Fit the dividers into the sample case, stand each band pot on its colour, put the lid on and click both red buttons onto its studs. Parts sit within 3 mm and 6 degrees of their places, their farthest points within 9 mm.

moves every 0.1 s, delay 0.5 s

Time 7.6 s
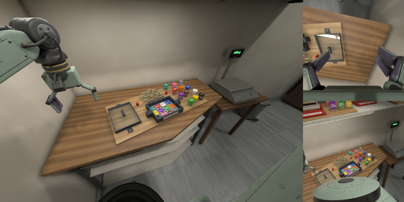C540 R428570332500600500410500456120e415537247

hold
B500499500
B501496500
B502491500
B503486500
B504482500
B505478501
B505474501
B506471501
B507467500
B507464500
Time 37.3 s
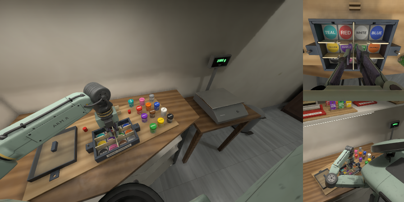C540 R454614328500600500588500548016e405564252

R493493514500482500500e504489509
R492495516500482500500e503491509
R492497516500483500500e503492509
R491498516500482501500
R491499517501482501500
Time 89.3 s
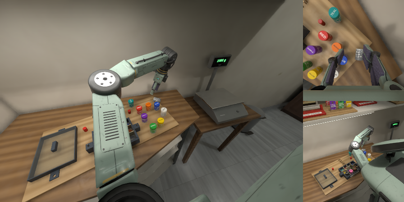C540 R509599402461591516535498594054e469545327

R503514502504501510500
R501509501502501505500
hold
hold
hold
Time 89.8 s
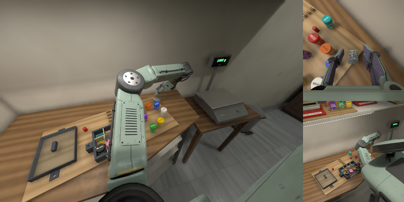C540 R515607406438574527540500592054e485549332

hold
R499504498500500500495
R498509497
R499514498e499503501
R499517499e501505502
R500519500500499500500e502508503
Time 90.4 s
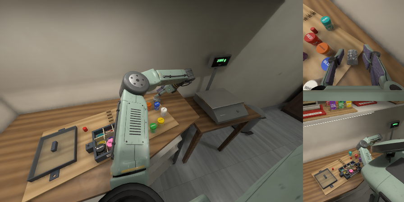C540 R516609406435571528540500592053e486551333

R500519500
R501516500
R500512500
R500506500
R500502500
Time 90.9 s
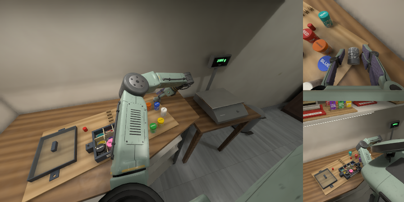C540 R515617406435571528540500592048e486553334

hold
R500500500500500500482
hold
hold
hold
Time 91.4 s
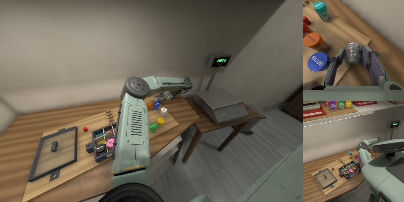C540 R515623406435571528539500592049e486557334

hold
hold
hold
R500500500500500500490
hold
hold
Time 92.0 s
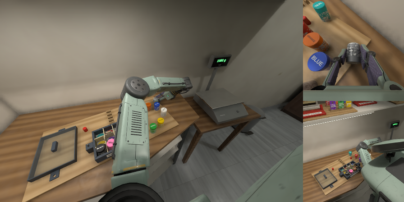C540 R515623406435571528539500592037e486557334

hold
hold
R500490500
R500482500500500499500
R500482500500499496500
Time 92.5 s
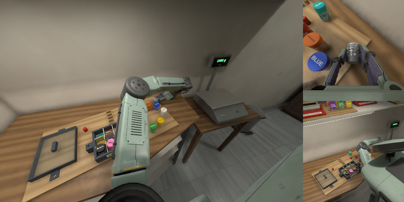C540 R515623406435571528539500592037e486557334

R499488500499498492500
R499492500498497488500
R499494500498495484500e482495495
R500494500498495483500
R499494500498495482500
R499495499498495482500
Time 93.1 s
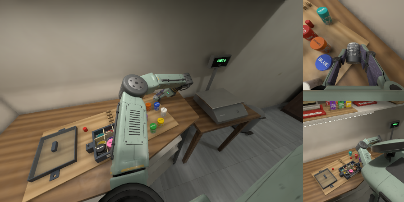C540 R515616406439575527538498592037e483554333

R498495499498495483500
R497495500498495483500
R496496500498495482500
R495497500498495482500e475507493
R495498499498495483500e477507493
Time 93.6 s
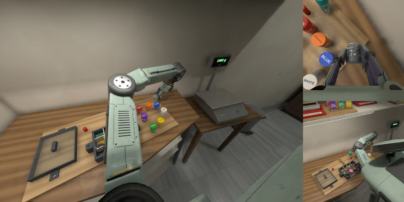C540 R515613405464591519528491596037e472552331

R495499499498495483500e476510492
R495501500498495483500e477514493
R495501500498495482500e477517493
R495502500497495482500e478519492
R495503500498496482500e479519492
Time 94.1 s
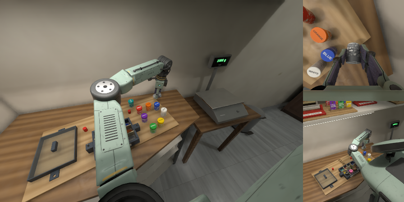C540 R512610405494599513515488598037e459556327

R496504500498496483500
R497505499498495483500
R498506500498495483500
R498506500498495482500
R499506500498495482500
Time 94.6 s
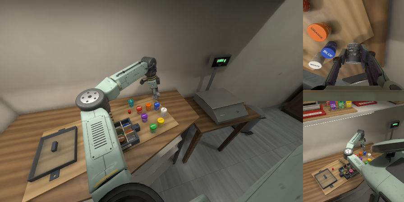C540 R510611405525596510502489599037e447565323

R500506500498495482500e487526490
R500506500498496484500
R500509500498497487500
R499512500499497491500
R500512500
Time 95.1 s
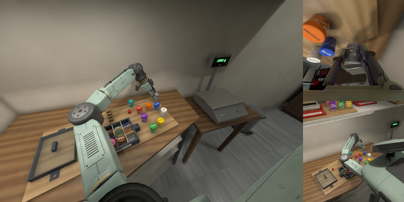C540 R509614405554583510490495599037e438579318

R500511500500500499500
R500509500
R500507500
R500504500
hold
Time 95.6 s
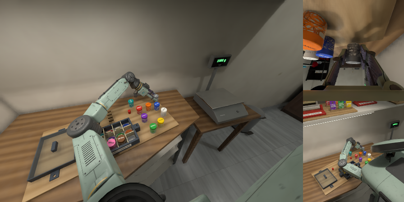C540 R509619405570571511484500599037e434591314

hold
R500501500500500500517
hold
hold
hold
R500500500
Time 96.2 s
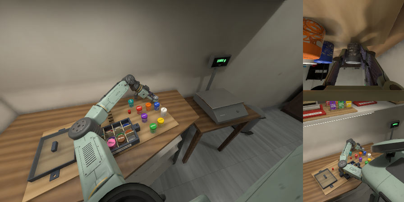C540 R509622405570571511484500599037e435592314

hold
hold
hold
R500488500500500500496
R500478500e499484502
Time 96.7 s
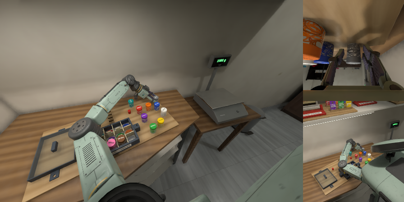C540 R509622405570571511484500599054e435593314

R500477500500501502500e501480504
R499483500500502505500e504484505
R499489500500505510500e509479509
R500493499501508514500
R500493499501509516500
R499493500501509516500
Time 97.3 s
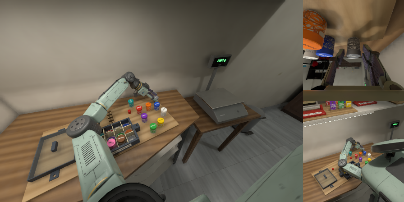C540 R509616405569571511485500599050e435587315

R499494500501508516500
R500495500501508516500
R500495500501508516500
R502495500501508515500
R503496501501508515500e521480508
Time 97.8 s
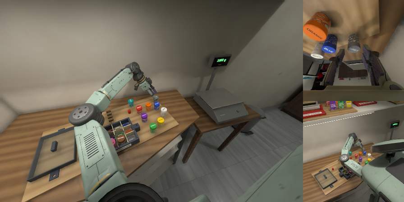C540 R508610405551586504499496600050e442575321

R504497501501508515500
R504499501501508515500
R505501501501508515500
R505501501501506512500
R505502501501504508500
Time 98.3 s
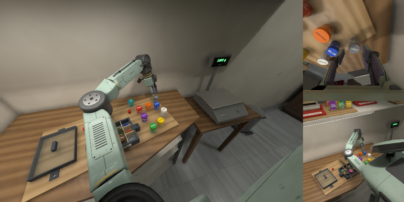C540 R509608405524597500515496599050e453564326

hold
hold
R500500500500500500500
hold
hold
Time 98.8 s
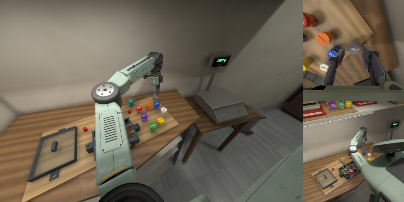C540 R511608405501600500528499596050e463559330

hold
R500508500
R500514500499500500500
R500514500
R501509500
R500504500
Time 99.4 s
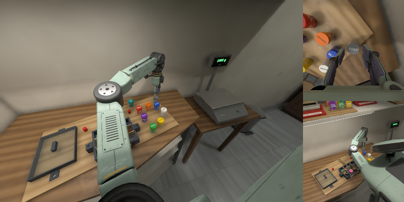C540 R511608406500600500528500596050e463559330

hold
hold
R500500500500500500485
hold
hold
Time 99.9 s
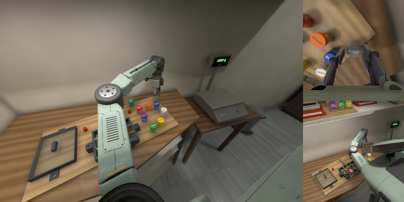C540 R512614406500600499528500596050e463562330

hold
hold
R500500500500500500496
hold
hold
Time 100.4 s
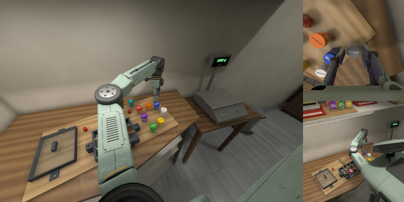C540 R511614406500600500528500596040e463562330

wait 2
R500490500e501492498
R500480500e503488498
R500468500e506484498
R500463498e506483497
R495465487e493482491
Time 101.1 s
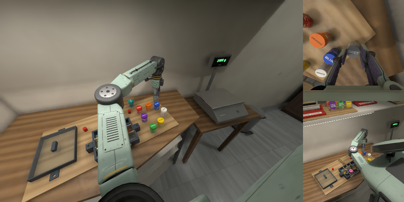C540 R511614406500600500528500596037e463562330

R489473475e478483485
R483483464e464486478
R480492456
R478498452
R479500452
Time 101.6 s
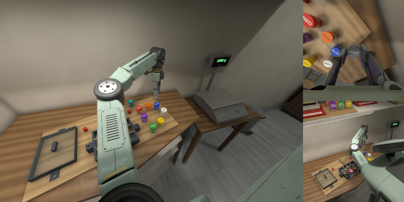C540 R511598403500600500529500596037e463553328

R479501452e462496467
R478501451e465496465
R478500450e466498462
R478500451e469501462
R478500452e471501461
